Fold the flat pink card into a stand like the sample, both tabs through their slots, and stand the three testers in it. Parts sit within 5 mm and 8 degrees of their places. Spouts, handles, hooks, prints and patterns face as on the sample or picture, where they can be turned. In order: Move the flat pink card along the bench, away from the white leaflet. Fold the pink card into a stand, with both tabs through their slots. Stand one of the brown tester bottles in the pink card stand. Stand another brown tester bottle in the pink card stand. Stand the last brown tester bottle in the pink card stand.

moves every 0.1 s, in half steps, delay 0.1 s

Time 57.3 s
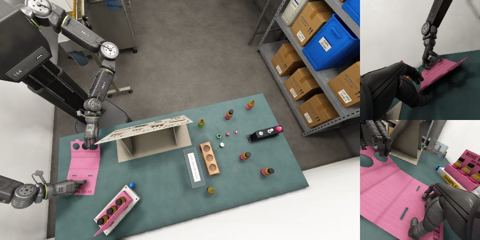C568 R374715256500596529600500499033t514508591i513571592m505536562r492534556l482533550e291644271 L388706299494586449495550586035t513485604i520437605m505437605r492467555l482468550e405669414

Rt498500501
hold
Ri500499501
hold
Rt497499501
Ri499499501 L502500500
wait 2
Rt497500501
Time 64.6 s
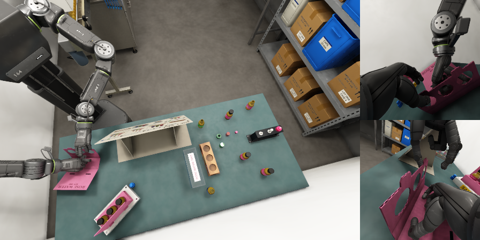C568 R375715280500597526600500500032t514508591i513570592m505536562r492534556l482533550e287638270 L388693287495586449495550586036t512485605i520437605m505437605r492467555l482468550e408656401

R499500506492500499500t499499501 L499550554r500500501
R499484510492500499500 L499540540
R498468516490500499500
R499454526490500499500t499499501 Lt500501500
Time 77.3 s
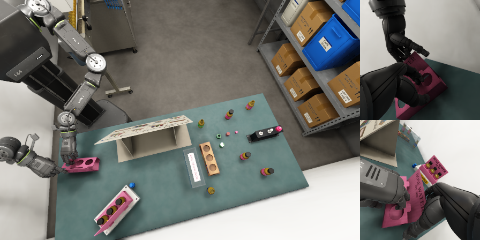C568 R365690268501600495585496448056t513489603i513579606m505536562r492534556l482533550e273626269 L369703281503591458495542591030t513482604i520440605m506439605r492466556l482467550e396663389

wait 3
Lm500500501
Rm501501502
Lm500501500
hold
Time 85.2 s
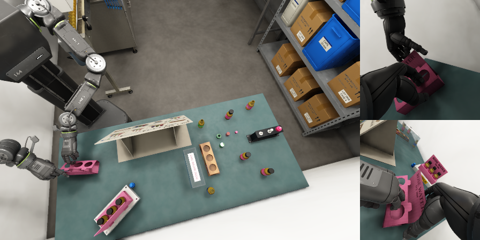C568 R365690266501600494585496448060t513490603i513589604m505536562r492534556l482533550e273626269 L369704281502591458494542591027t513480605i520441605m505441605r492467555l482467550e396664389

R499510496m501501504 L502488498i500499500m500492500
R499510496 L502488498
R499510496 L502488498m500498500
R499510496 L502488498m501500500
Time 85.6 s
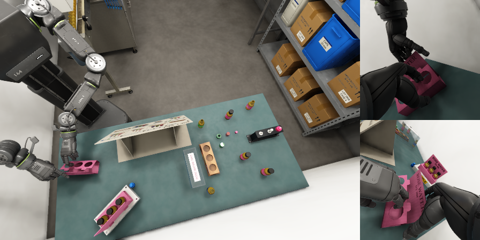C568 R365690265501600494585496448060t513490603i513589604m506536562r492534556l482533550e273626269 L370702280502591458494542591041t512486604i520435605m505430605r492467555l482467550e396663389

L502490498m500501500
Lm500502500
Rm499501504 L500496500m500502500
R498510502 L500498502m500502501
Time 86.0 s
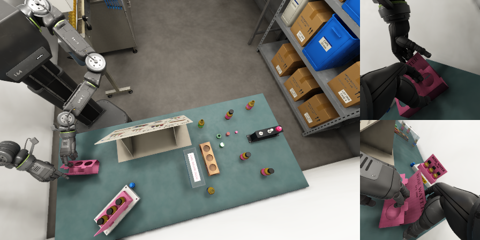C568 R365690264501600494585496448060t513490603i513589604m506536562r492534556l482533550e273626269 L370701280502591458494542591040t513486604i520436605m505432605r492467555l482467550e396662389

Lm500502501
Lm500502501
hold
Lm500501500
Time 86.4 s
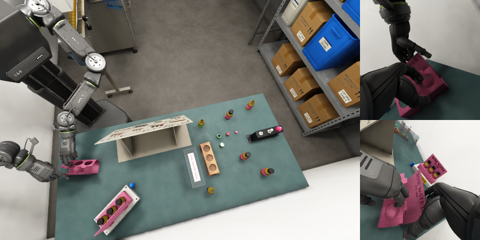C568 R365690264501600494585496448060t513490603i513589604m505536562r492534556l482533550e273626269 L370701280502591458494542591039t513486604i520436605m505434606r492467555l482467550e396662389

hold
L500502500
hold
hold
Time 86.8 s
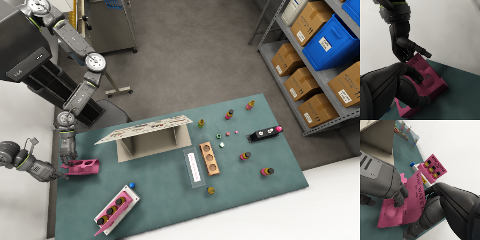C568 R365690264501600494585496448060t513490603i513589604m505536562r492534556l482533550e273626269 L370701280502591458494542591038t513486604i520436605m505436605r492467555l482467550e396662389

hold
R498510500 L501506494
R499510496 L501510488
L502516484
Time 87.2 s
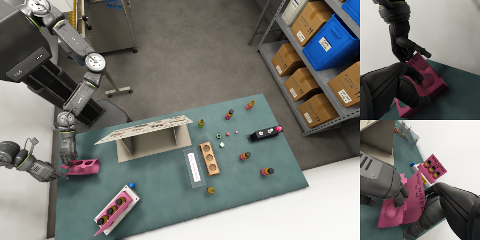C568 R365690264501600494585496448060t513490603i513589604m505536562r492534556l482533550e273626269 L370701280502591458494542591038t513486604i520436605m505436605r492467555l482467550e396662388

R499510496 L502518484
L502520486
L501518490
L501518494
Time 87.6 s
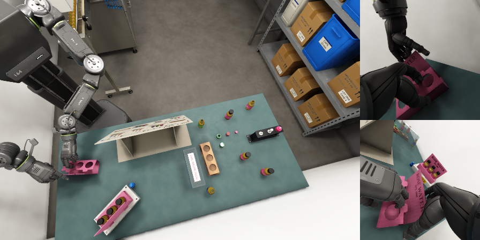C568 R365690263501600494585496448060t513490603i513589604m505536562r492534556l482533550e273626269 L370703277502591458494542591038t513486604i520436605m505436605r492467555l482467550e394663387

L500516496
Lm499500500
hold
hold
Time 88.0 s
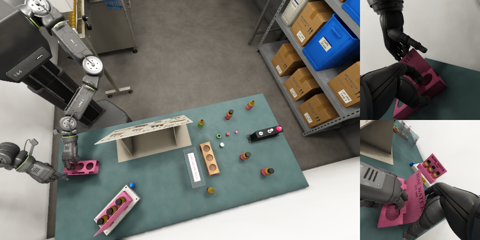C568 R365690263501600494585496448060t513490603i513589604m505536562r492534556l482533550e273626269 L370706276502591458495542590038t513486604i520436605m505435605r492467555l482467550e393664386

hold
L502506500
L502510500
L502510498
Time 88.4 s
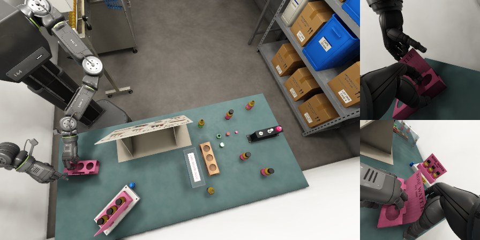C568 R365690263501600494585496448061t513490603i513589604m505536562r492534556l482533550e273626269 L370706276502591458495542590038t513486604i520436605m505435605r492467555l482467550e392664386

L501508494m500499500
L501504490
L501502490m501500500
L501502492
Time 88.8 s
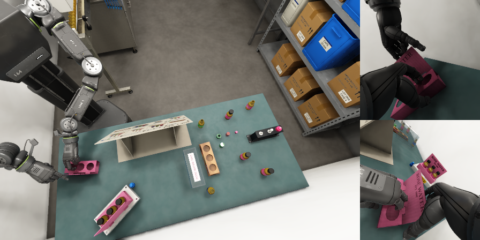C568 R365690263501600494585496448061t513490603i513589604m505536562r492534556l482533550e273626269 L370707275502591458495542590038t513486604i520436605m505435605r492467555l482467550e391664385

hold
Lm500499501
hold
Lm500499502
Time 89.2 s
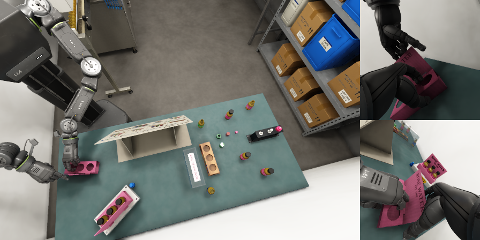C568 R365690263501600494585496448061t513490603i513589604m505536562r492534556l482533550e273626269 L370707274502591458495542590038t513486604i520436605m505436604r492467555l482467550e391664384

hold
hold
L500504498
L501504494
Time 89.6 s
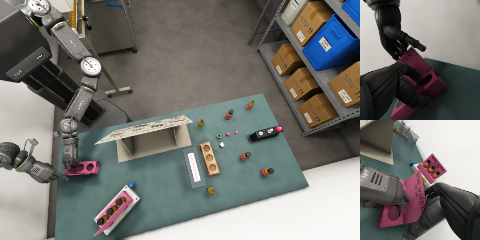C568 R365690263501600494585496448061t513490603i513589604m505536562r492534556l482533550e273626269 L370707274502591458495542590038t513486604i520436605m505436605r492467555l482467550e391664384

L501504492
L501502490
Rm500500503 Lm500498501
hold
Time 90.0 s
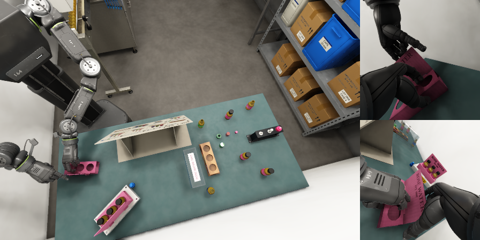C568 R365690263501600494585496448061t513490603i513589604m505536562r492534556l482533550e273626269 L370707273502591458495543590038t512486604i520436605m505436605r492467555l482467550e390664383

hold
L500504498m500496501
Lt500498500
Lm500495501
Rm499500503
R499510506 Lt501497500
R499510510 L500502496m501494502
R498510516m500500503
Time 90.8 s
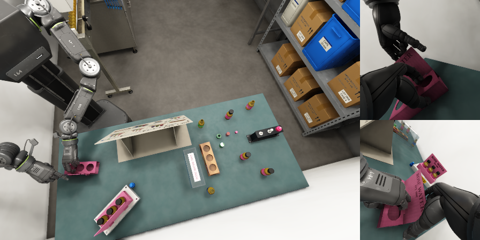C568 R365690263501600494585496448060t513490603i513589604m505536562r492534556l482533550e273626269 L370707273502591458494542590039t512487605i520436605m505437605r492467555l482467550e390663383

R498510518 Lt501497500
R498510518 L500502496t501496500m500493502
R498510516
L499504496
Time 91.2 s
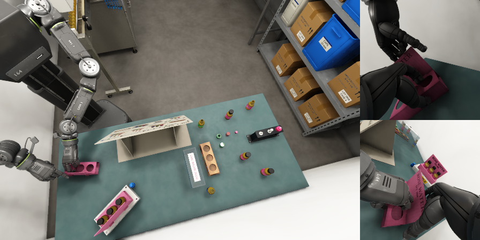C568 R365690265501600494585496448060t513490603i513589604m505536562r492534556l482533550e273626269 L370707272502591458494542590038t512487605i520436605m506437605r492467555l482467550e390663382

Lm500493502
R497510506
hold
Rm500500503
L500502498m500493502
hold
R500502500502504502500 L500498502
R503490494500506502500i501499500m500500502 L499490510t502497499m500492501
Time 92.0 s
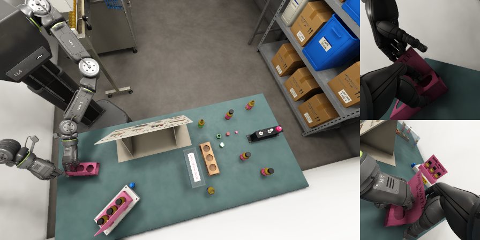C568 R365690266501600494585496448061t513490603i512589604m505536563r492534556l482533550e273626269 L370707272502591458494542590038t512486605i520436605m505436605r492467555l482467550e389663382

R504468486496506501500 L499472520504500500500m500494501e525482511
R504448480488504500500 L500452530506500501500m500497500e538470515
R503430478482504500500i500501500m500500499 L499438540508500501500t499502500m500504499e546460516
R500428482478502499500m500500498 L498438544508500501500m500506499e544458516
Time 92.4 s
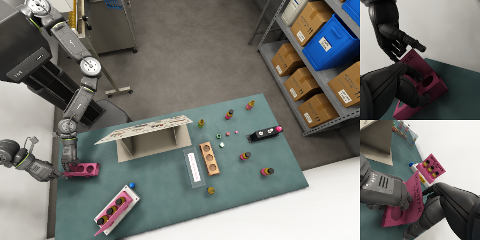C568 R366687264500600493584496446060t513490603i513588604m505536564r492534556l482533550e273625269 L370704273502591459494541591039t514483604i520436605m505429607r492467555l482467550e392662384

R498446486 L498452534m500506499e531468510
R499468492
hold
R500494500498500500500 L500496504502500500500
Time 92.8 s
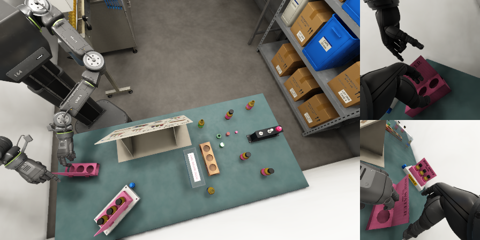C568 R365678261500599484583491446060t513490603i513589604m505536563r492534556l482533550e272623269 L370697279502593462494538592038t513485604i520436605m505435606r492467555l482467550e398657386

hold
hold
L498498504
hold
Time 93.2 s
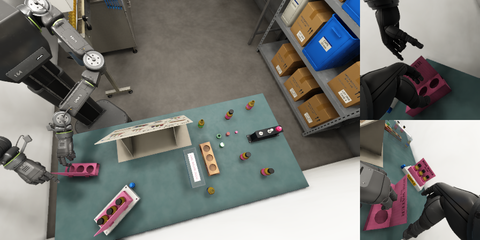C568 R366677260500599483583491446060t513490603i513589604m505536563r492534556l482533550e272622269 L370696279502593463494537593037t513485604i520436605m505435605r492467555l482467550e398656386

hold
L498498502
L498496502
hold
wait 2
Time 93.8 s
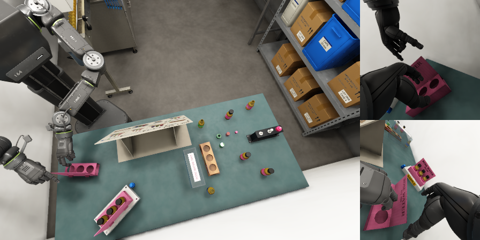C568 R366677260500599483583491446060t513490603i513589604m505536563r492534556l482533550e272622269 L370696279502593463494537593037t513485604i520436605m505435605r492467555l482467550e398656386

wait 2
Ri502500500m500501509
Ri504500500m499511528
Ri506500500m499537540
Ri505502500m500549533
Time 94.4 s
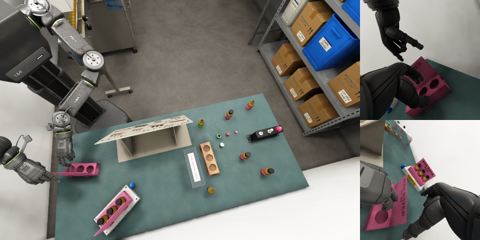C568 R366677260500599483583491446061t513490603i516587605m504539581r492534556l482533550e272622269 L370696279502593463494537593037t513485604i520436605m505435605r492467555l482467550e398656386

Rm501539516
Rm501523502
Rm501510499
hold
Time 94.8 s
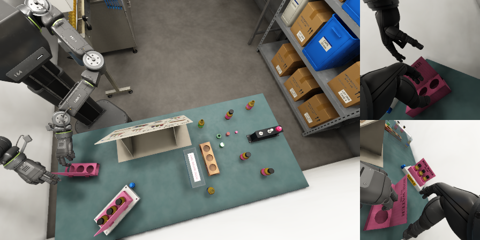C568 R366677260500599483583491446081t513490603i520589604m505586605r492534556l482533550e272622269 L370696279502593463494537593037t513485604i520436605m505435605r492467555l482467550e398656386

hold
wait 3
R501488508498496500500t500507501i500495501m500497500 L506486517
R502476514498490500500t500513501i500490501m500491500 L516474532498500500500
R509464525498480500500t500516501i500486501m500487501 L535460561
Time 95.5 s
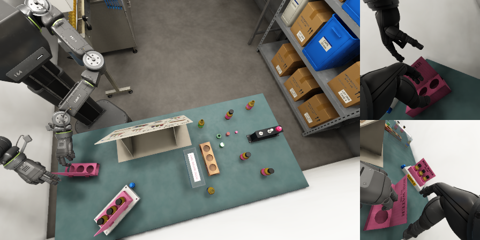C568 R366677260500599483584491446081t513490603i520589604m505589605r492534556l482533550e272622269 L370696279502593463494537593037t513485604i520436605m505435605r492467555l482467550e398656386

R514460534498472502500t500513500i500488500m500487500 L552452587
R519464539498466502500t500513500i500489500m500488500 L565448609498500500500e574470602
R523468539496462501500t500507500i500489500m500488500 L572446620496502500500e574464616
R526476537496460501500t500508500i500490500m500488500 L573448626e569458626
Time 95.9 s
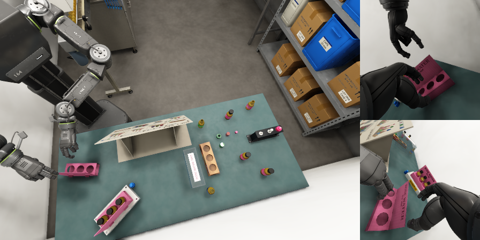C568 R367672264502598482590491457053t513508604i520572605m505574605r492534556l482533550e272621270 L377689289502592462494538592037t513485604i520436605m505435605r492467555l482467550e407653396

R528478536496458501500t500505500i500500499m500499500 L575446626e560454633
R528482534496460501500t500511499i500499499m500499499r500500498l500500499 L575446628498500502500e548452635
R528484534496460501500t500502500i500498500m500497500r500499500l501500500 L577444627e539444640
R528486534498460500500m500496500 L579444627498498502500e528440643
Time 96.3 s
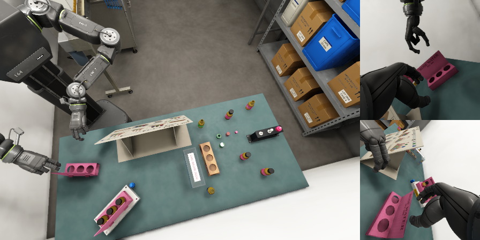C568 R371669269504598481596491474038t513515604i520566605m505566605r492534556l482533550e273620269 L387683305502592460495540592038t513485604i520436605m505435605r492467555l482467550e417647416

R528488536498460500500i500499501m500499501 L579444627498498502500e518434645
R528488534498460500500t500501500m500500501 L579444625498498504500e506430644
R528488534496460500500t500499500i500499500m500499500 L579442625498498504500e494424642
R526488532496462501500 L579440623498498504500
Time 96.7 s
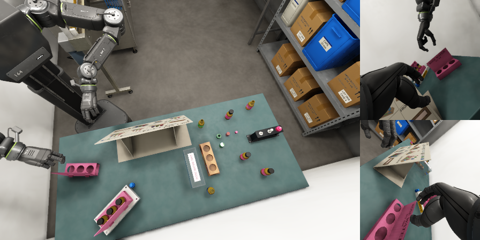C568 R376667273508598480599491495034t513517604i520564606m505564605r492533555l483533550e276619269 L399674324502591459493541591038t513485604i520436605m505435605r492467555l482467550e421638437

R523490529498466502500 L581440623496498503500
L582438621496496503500
R508496513 L582438619496496503500
L580438617496496503500
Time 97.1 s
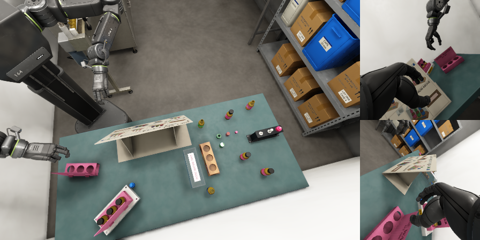C568 R380666278511598481598492516033t513516604i520562605m505562605r492533556l483533550e280618269 L413665344500591458492542590038t513485604i520436605m505435605r492467555l482467550e417627458

L575440610496496503500
R498498502 L563450593496496503500
L547460572
L529476546
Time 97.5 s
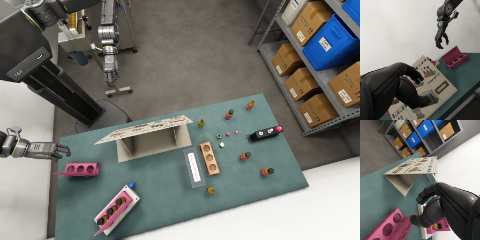C568 R381665279511598481598492518033t513516604i520562605m505562605r492533556l483533550e280618269 L425656361500590456489544589038t513485604i520436605m505435605r492467555l482467550e410623474

L515486524
hold
hold
hold
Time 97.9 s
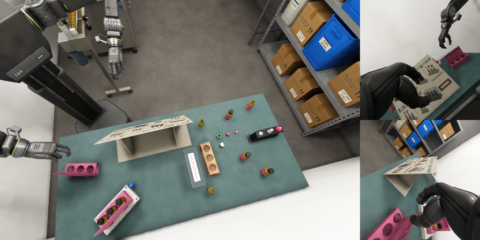C568 R381665279511598481598492518033t513516604i520562605m505562605r492533556l483533550e280618269 L429653366499589455488545589038t513485604i520436605m505435605r492467555l482467550e407623478

hold
hold
R498490502e502486500 L498492502e502490498
R498478502e502472500 L498478502e502476498
R498460502e502454500 L498460502e502458498
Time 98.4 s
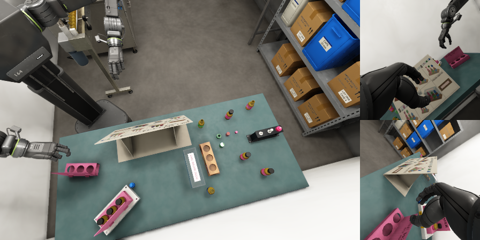C568 R381665279511598481598492518033t513516604i520562605m505562605r492533556l483533550e280617269 L429653366499589455488544589038t513485604i520436605m505435605r492467555l482467550e407623478

R498442502e502444500 L498442502e502444498
R498426502e500436500 L498426500e502438496
R498428502e502438500 L498426500e502438496
R498436500e502442500 L498434500e502442496
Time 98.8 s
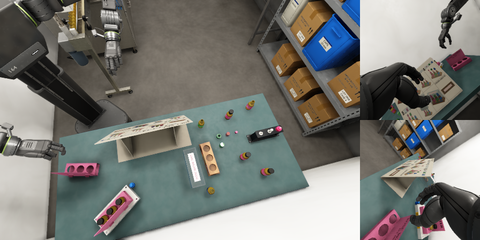C568 R381656279511598481598492518033t513516604i520562605m505562605r492533556l483533550e280610269 L429644366499589455488544589038t513485604i520436605m505435605r492467555l482467550e407615478

R498446500e502446500 L498444502e502446498
R498446500e502448500 L498448502e502448498
R498446502e502448500 L498448502e502448498
R498446502e502450500 L496448501e502450498
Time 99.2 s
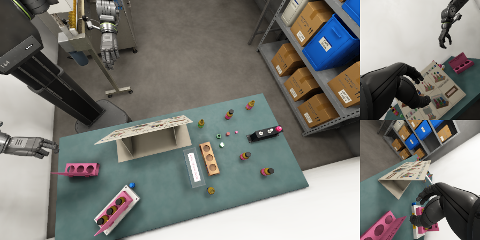C568 R381649279511598481598492518033t513516604i520562605m505562605r492533556l483533550e280601269 L429636366499589455488544589038t513485604i520436605m505435605r492467555l482467550e407607478

R498452502e502452500 L496452501e502452498
R498454502e502454498 L496454501e502454498
R498454502e502452500 L498454500e504450499
R498458502e502454498 L498458500e502452496
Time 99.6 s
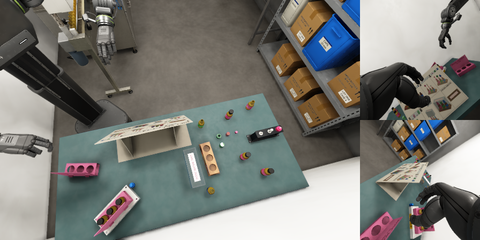C568 R381641279511598481598492518033t513516604i520562605m505562605r492533556l483533550e280594269 L429629366499589455488544589038t513485604i520436605m505435605r492467555l482467550e407599478

Re502462500 L498470500e504460497
R498484500 Le504480499
hold
hold
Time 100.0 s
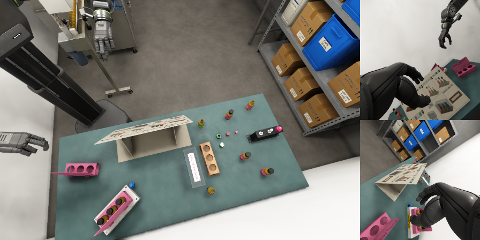C568 R381636279511598481598492518033t513516604i520562605m505562605r492533556l483533550e280587269 L429624366499589455488544589038t513485604i520436605m505435605r492467555l482467550e407593478

hold
L498498502
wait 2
B502502499
B505505498
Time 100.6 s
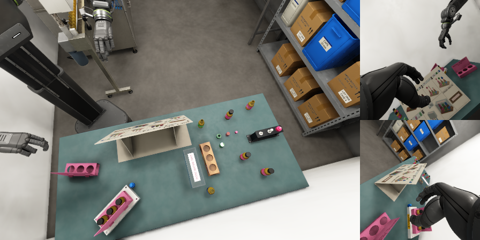C568 R381636279511598481598492518033t513516604i520562605m505562605r492533556l483533550e280587269 L429624366499589455488544589038t513485604i520436605m505435605r492467555l482467550e407593478

B510509497
B515513495
B520517493
B524522491
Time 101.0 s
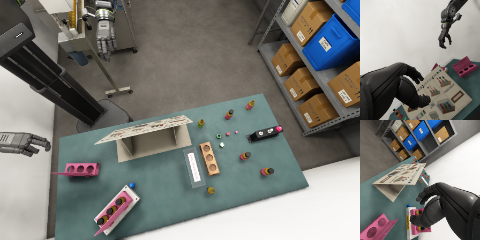C568 R384636278511598481598492517033t513516604i520562605m505562605r492533556l483533550e284587270 L432623366499589455489544589038t513485604i520436605m505435605r492467555l482467550e412593478

B528525490
B532529488
B536532487
B540536485
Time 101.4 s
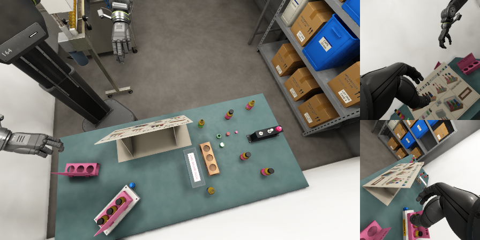C568 R396636278511598481599492514033t513516604i520562605m505562605r492533556l483533550e296587272 L447624364498589455491544589038t513485604i520436605m505435605r492467555l482467550e430593476

B544538484
B547541483
B549543483
B552545482
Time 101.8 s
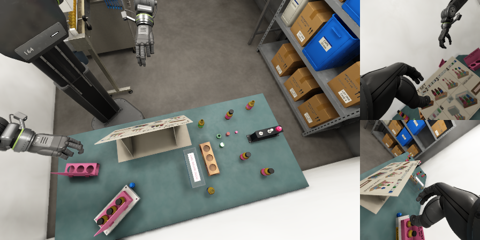C568 R414636276510598480599492510033t513516604i520562605m505562605r492533556l483533550e313587275 L469624359496589455495544589038t513485604i520436605m505435605r492467555l482467550e456593472

R498498504 B554547481
B556549480
B557550479
B558550479
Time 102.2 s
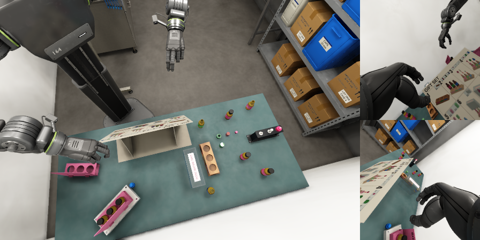C568 R433636273509598480600492505033t513516604i520562605m505562605r492533556l483533550e336587277 L492624354494589456500544590038t513485604i520436605m505435605r492467555l482467550e489593467

B558551479
B558551479
B558551479
B558550479
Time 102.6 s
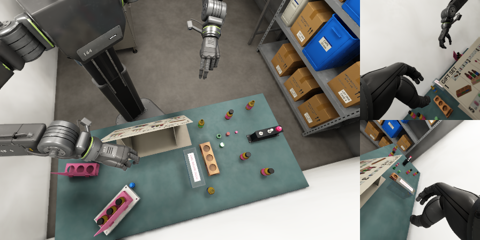C568 R461636268507598479600492498033t513516604i520562605m505562605r492533556l483533550e360587278 L525624345491589456506544589038t513485604i520436605m505435605r492467555l482467550e525593458

B557549480
B555548480
B553546481
B551544482
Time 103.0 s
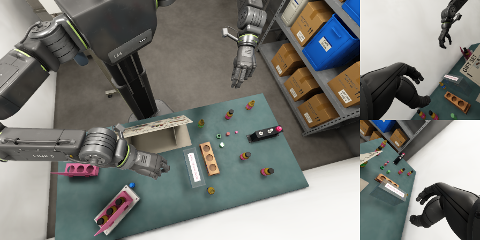C568 R484636262506598479599492492033t513516604i520562605m505562605r492533556l483533550e384587278 L553624334488589457511544589038t513485604i520436605m505435605r492467555l482467550e559593448

B548542483
B545540484
B542537485
B539534486
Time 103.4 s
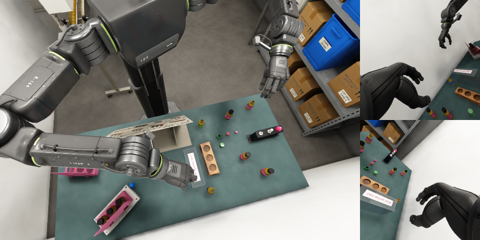C568 R504636255505598479599492487033t513516604i520562605m505562605r492533556l483533550e404587277 L576624324486589458515544588038t513485604i520436605m505435605r492467555l482467550e588593438

B535531487
B531528488
L494498501500500500500 B526524490
B522520492
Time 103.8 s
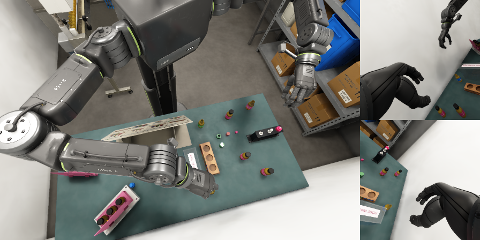C568 R518636250504598478598492484033t513516604i520562605m505562605r492533556l483533550e419587275 L593624316484589458519544588038t513485604i520436605m505435605r492467555l482467550e609593429

B518516494
B513512495
B508507497
hold
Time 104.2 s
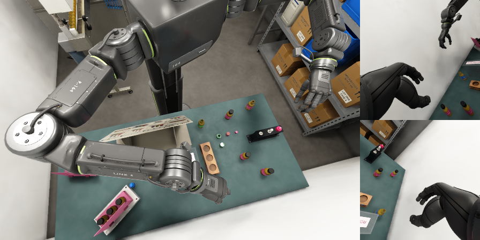C568 R525636247504598478598492482033t513516604i520562605m505562605r492533556l483533550e427587274 L601624312483589458520544587038t513485604i520436605m505435605r492467555l482467550e620593424

hold
hold
hold
hold
